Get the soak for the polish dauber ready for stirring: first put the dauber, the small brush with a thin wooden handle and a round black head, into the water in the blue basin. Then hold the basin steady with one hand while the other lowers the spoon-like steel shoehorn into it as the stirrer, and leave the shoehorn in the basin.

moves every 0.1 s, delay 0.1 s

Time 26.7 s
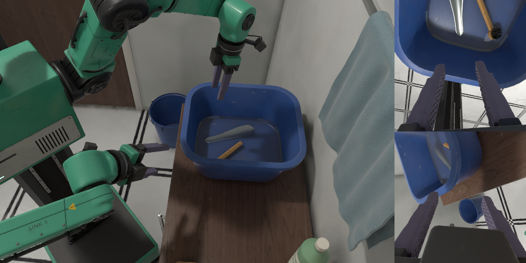C552 R479666358547568555456573448060e395611280 L515661411485599495529499404041e465572381

hold
hold
hold
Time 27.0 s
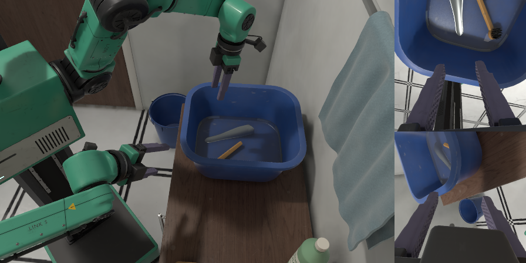C552 R478666358547568555456573448060e395611280 L515661411485599495529499404041e465572381

done
